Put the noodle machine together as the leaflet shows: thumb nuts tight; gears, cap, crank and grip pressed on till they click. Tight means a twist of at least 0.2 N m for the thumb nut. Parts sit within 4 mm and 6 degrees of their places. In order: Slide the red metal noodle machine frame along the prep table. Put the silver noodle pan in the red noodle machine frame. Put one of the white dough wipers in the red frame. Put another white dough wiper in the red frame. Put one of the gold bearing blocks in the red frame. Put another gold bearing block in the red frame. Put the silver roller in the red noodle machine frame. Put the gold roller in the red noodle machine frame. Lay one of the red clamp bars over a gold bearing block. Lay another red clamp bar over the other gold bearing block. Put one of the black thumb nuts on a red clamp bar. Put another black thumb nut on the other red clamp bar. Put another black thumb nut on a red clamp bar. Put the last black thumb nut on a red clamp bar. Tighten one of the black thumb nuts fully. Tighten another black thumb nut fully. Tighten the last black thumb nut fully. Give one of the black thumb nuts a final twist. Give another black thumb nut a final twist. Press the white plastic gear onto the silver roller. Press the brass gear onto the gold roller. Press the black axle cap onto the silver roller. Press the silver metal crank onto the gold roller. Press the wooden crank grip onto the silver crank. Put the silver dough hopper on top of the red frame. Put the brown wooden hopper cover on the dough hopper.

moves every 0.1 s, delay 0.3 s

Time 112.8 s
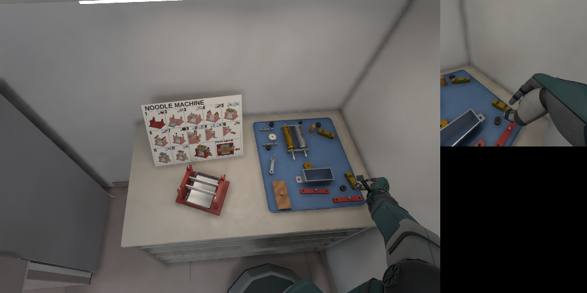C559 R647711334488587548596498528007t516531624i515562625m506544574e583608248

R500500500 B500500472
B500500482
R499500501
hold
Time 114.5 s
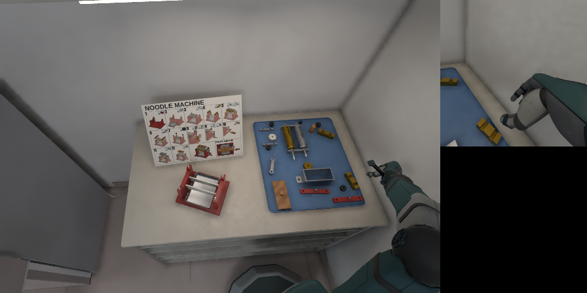C559 R659716359490594534587491549022t515521624i515572625m506544574e598620270

R482514568497485494500
R480515565497485494500
R479517562497485493500
R479518556498487494500
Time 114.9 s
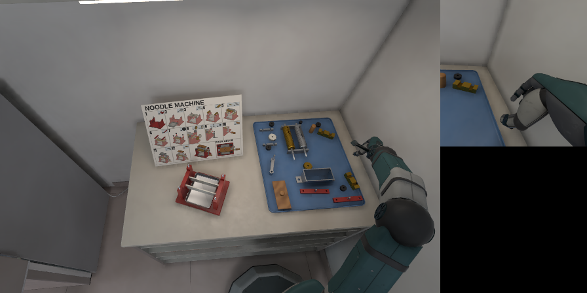C559 R655721387491596525573489568022t515521624i515572625m506544574e601634287

R480519548499489495500
R483519537499490495500
R487520528499492495500
R492519517499495497500
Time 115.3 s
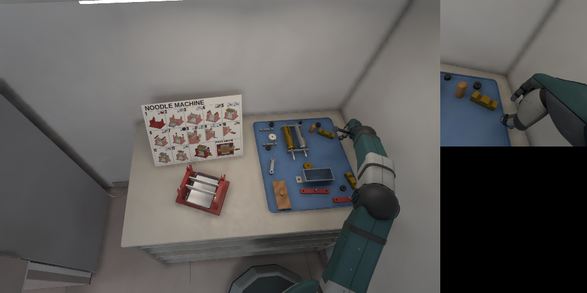C559 R647728411495598518557488582022t515521624i515572625m506544574e601653302

R496517508500497498500
R498509503
R499503501
hold
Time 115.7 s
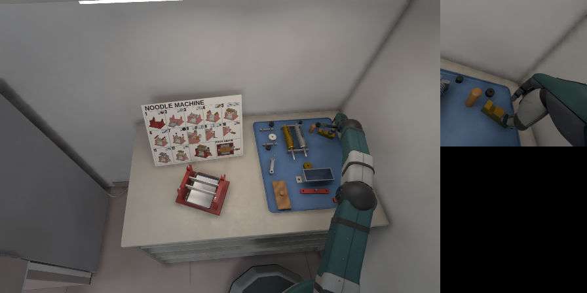C559 R643736420498599516547487587022t515521624i515572625m506544574e600665307

hold
R499510500
R499519501
R499523502
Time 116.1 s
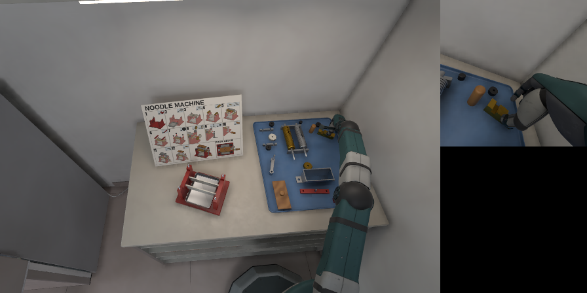C559 R642738421499599516547486587022t515521624i515572625m506544574e600665307

R500518502
R500511500
hold
hold
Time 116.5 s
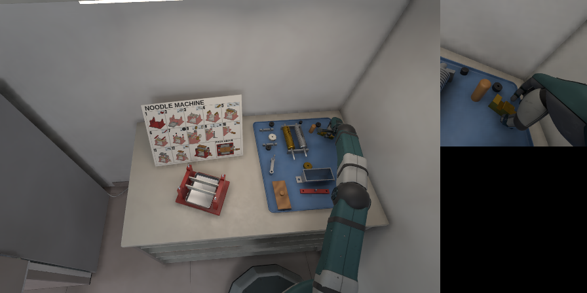C559 R642747421499599516547486587022t515521624i515572625m506544574e601670308

Rt500505500i500496500
hold
Ri500496500
Rt500504500i500496500
Ri500496500
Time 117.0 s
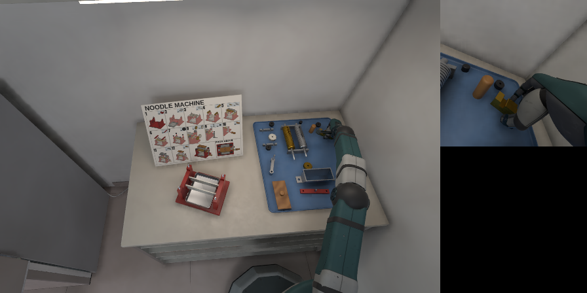C559 R642747421499599516547486587019t515523624i515570625m506544574e601671309

Rt500503500i500496500
Rt500499500i500496500
Ri500496500
Ri500495500
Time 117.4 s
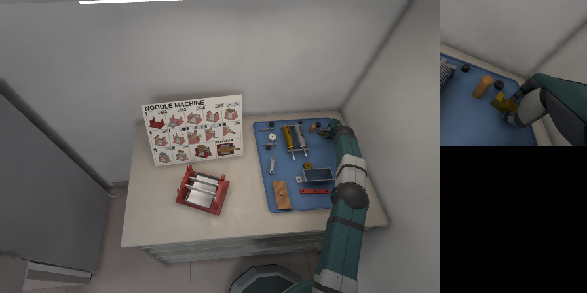C559 R642747421499599516547486587012t516527624i516566625m506544574e601671309

Rt500503499i500497499
R499500500t500508499i501494498m500500497
Rt500509498i501494497
Ri501493498m500500497
Rm500500497
Rm500500497
Rt501507499m500500497
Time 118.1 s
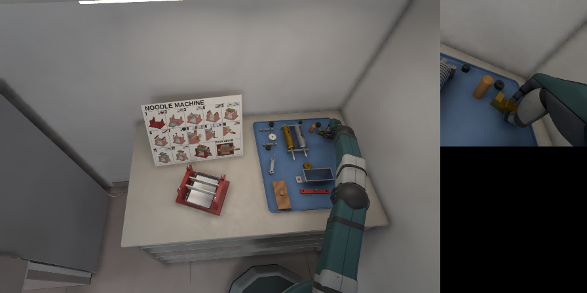C559 R642747421499599516547486587010t515528624i516562625m506544572e601671309

hold
Rm500500497
hold
R500500500500498499500
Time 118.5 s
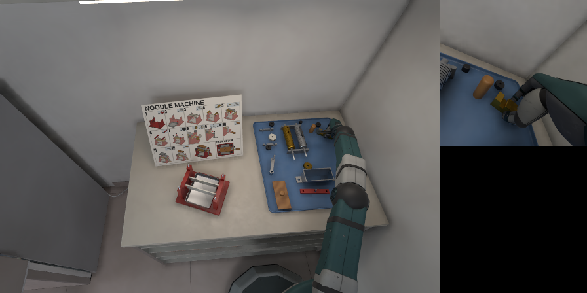C559 R642747421499599516547486587010t515528624i516562625m507544567e601671309

R499500501497492493500m500500497
R498500501495485487500
R497500501494479480500
R496501500494475476500
R495501499496474474500
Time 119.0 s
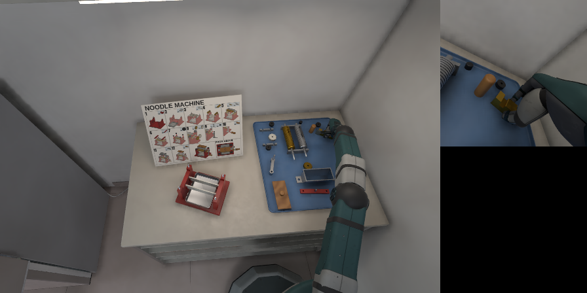C559 R642747422507599513535486592010t516528624i516562625m507544564e600672309

R495502499498476474500
R496502498501481477500
R497501498502486481500t499505499i501494499m500501499
R498501499501492489500t499502500i500498500m500501500
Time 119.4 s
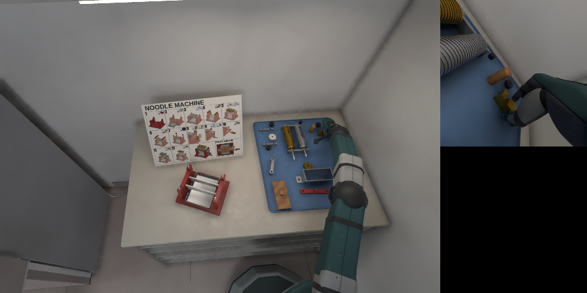C559 R641747421537592515496486599010t517528624i515562625m507544563e598668309

Rt500499500i500501500m500499500
Rt500497500i500503500m500499501
R500500500500500500500t500495500i500504500
Rt500496500
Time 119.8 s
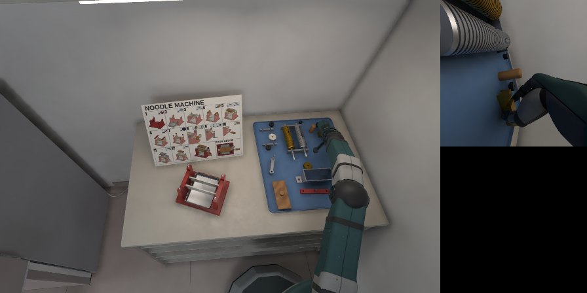C559 R641747421550584522480486597011t516528625i515563626m507545563e597665308

hold
hold
hold
hold
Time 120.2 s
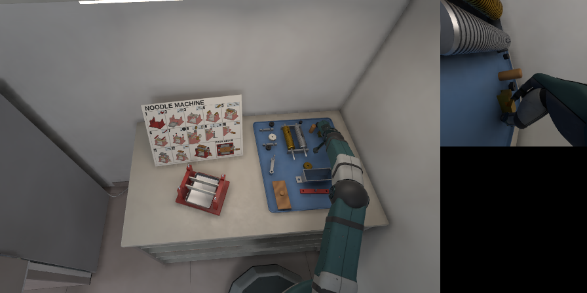C559 R641747421550584522480486597017t516523625i515567626m507544564e597665308

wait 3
R501500501t499506500i500493500m499500511
hold
Rt499506500i500493500
Rt499501499
Rt500508498i501491497m500500499
Rt501516496i503484494m500500497
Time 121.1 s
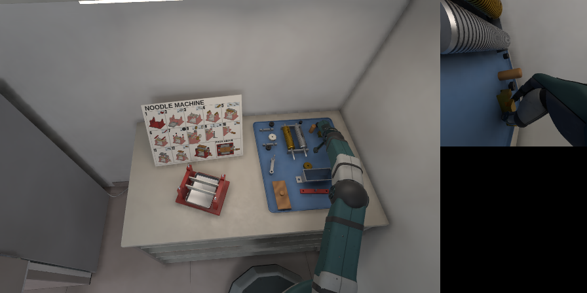C559 R641747422550584522480486597011t516527625i515562626m506544574e597665308

Rt502521494i504479492
Rm500500497
Rt502521493m500500497
Rm500500497
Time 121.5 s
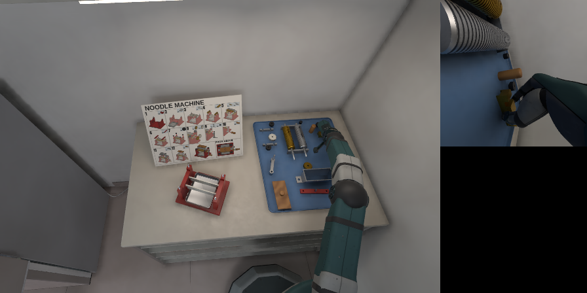C559 R641747422550584522480486597009t516528625i516560626m506544572e597665308

R499500500m500500497
hold
Rt502520494m500500497
R499498500
R499489499i502480492m500500497
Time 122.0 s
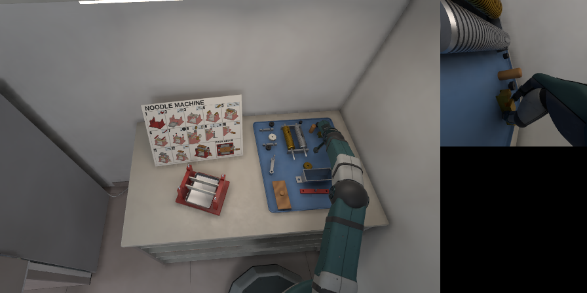C559 R641747421550584522480486597009t516528624i517560626m506544567e597665308

R497477498
R492464496500499500500m500501497
R485457494500498499500
R474451494499496499500
R463448494499495500500
